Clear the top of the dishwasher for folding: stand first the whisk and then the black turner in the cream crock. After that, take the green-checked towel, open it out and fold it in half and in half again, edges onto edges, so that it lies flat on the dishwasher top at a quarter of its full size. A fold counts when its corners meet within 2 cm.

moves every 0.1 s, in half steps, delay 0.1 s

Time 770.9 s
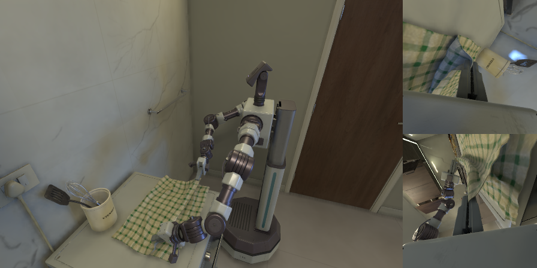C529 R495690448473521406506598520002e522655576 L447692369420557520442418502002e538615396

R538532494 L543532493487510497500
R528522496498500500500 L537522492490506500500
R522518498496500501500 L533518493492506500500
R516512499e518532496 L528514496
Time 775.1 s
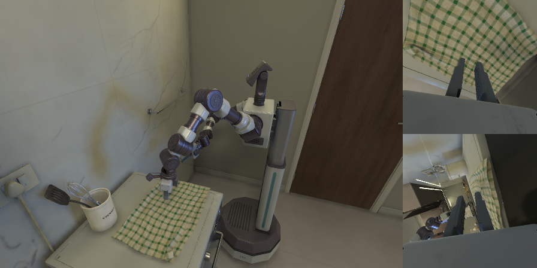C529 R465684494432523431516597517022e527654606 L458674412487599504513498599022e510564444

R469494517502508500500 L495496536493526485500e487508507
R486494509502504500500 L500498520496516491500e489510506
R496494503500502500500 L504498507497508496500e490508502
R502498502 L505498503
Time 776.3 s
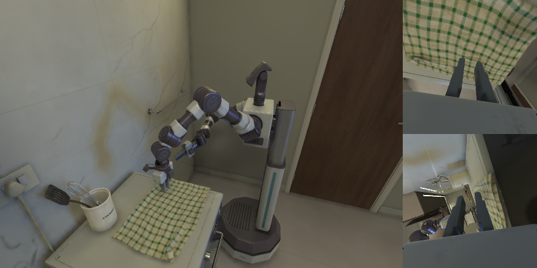C529 R457684498428524435518597516022e526652605 L456675421500600500535500594022e509565446

R502544502e499542496 L502544502e491548498
R502552500e501550494 L502552502e491554498
R502544500e501546496 L502544502e494550499
R502540502e500544498 L502538502e496546499
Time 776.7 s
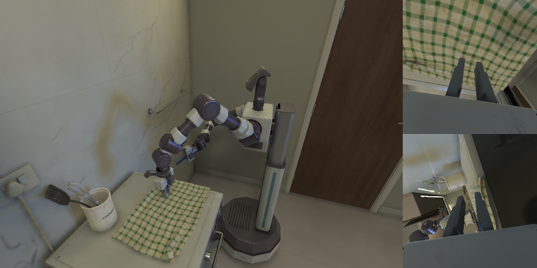C529 R456694498428524435518597516022e527661605 L456685421500600500535500594022e508573445

R505536503e500540498 L504536501e496546501
R504538501e500540498 L504538501e496546501
R502536500e499540496 L502536500e496546501
R502538500e499542496 L502538500e496548501
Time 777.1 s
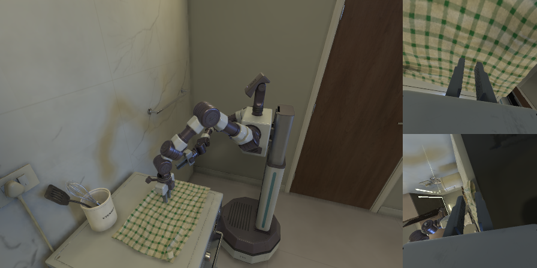C529 R457703498428524435518597516022e527670605 L456693421500600500535500594022e508582445

R502530502e498536498 L502532502e498544502
R502516502e496522501 L502516502e500530502
hold
hold
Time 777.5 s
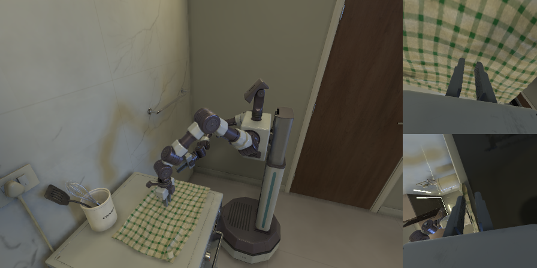C529 R456708498428524435518597516022e526677605 L456699421500600500535500594022e509590446

hold
hold
L504500499500500500478
L510500481496498503500
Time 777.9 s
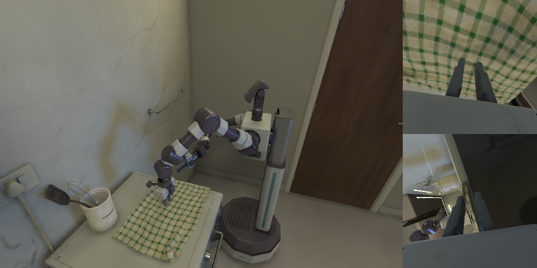C529 R457708498428524435518597516022e526677605 L456699421500600500535500594022e509590446

L520498459493498504500e513502473
L531498432489496506500e528504449
L537502415488494509500e536508437
L540504406486494509500e538514435
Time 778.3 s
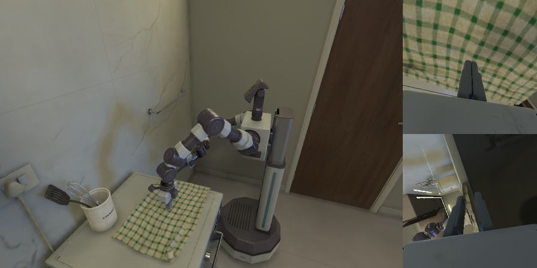C529 R457708498428524435518597516022e526677605 L460699410496600494532507594000e513589440

L537506404484494510500e532514446
L532512410484494510500e521518461
L529518412486494509500
L522522420487496507500
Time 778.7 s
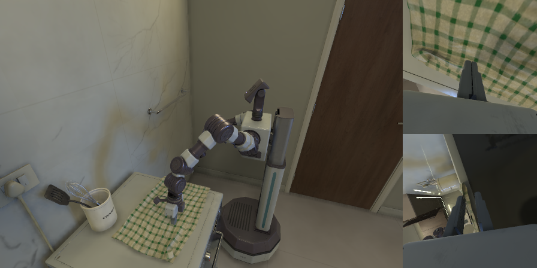C529 R457708498428524435518597516022e526677605 L467702390490598483527519594000e521591428

L514524432489496506500
L507522445
L499518457
L495510464
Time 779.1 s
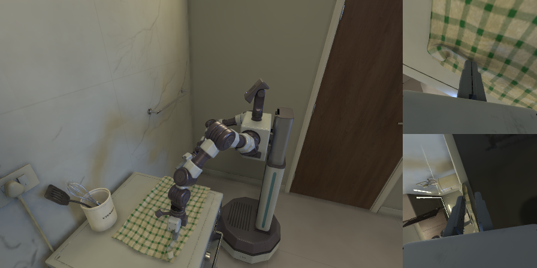C529 R457708498428524435518597516022e526677605 L469707376487597478524525594000e522597422

L495504466
L497498466
L497496466
L497498466
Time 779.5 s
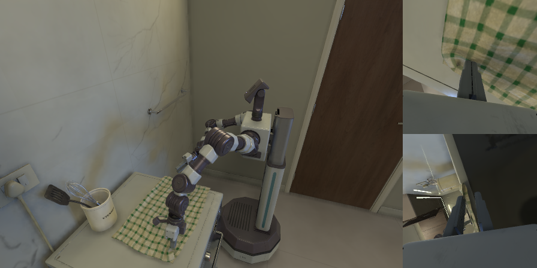C529 R457708498428524435518597516022e526677605 L468708369487597478524525594000e521602419

L497498468
L497498466
L499498467
L499498467
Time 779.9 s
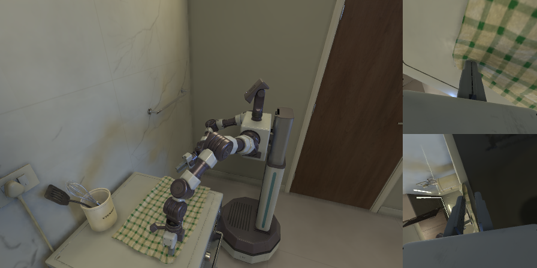C529 R457708498428524435518597516022e526677605 L467708361487597478524525594000e520606417

L499494467
L500486469
L497474476
L494468501
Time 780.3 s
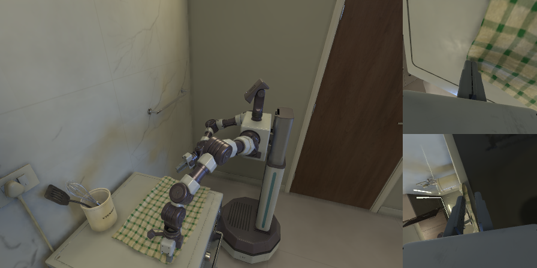C529 R457708498428524435518597516022e526677605 L466707354487597478524525594000e519610415

L492466528
L488464551
L489466564
L489472557
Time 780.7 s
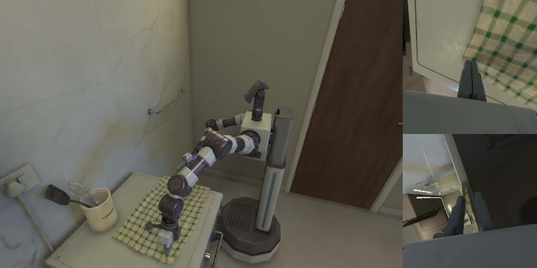C529 R457708498428524435518597516022e526677605 L463700361487596477524525594000e519605418

L492480542
L499490523
hold
L502498502
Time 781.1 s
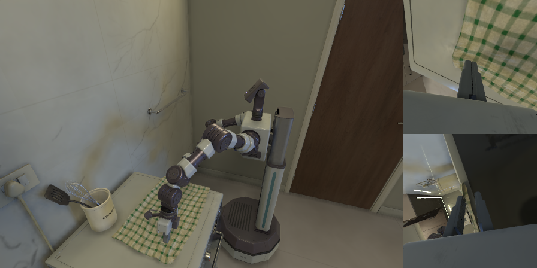C529 R457708498428524435518597516022e526677605 L462697368487597477524525594000e519599422

hold
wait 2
L501498514502500498540
L500498529504502497540
L498498549507504496540
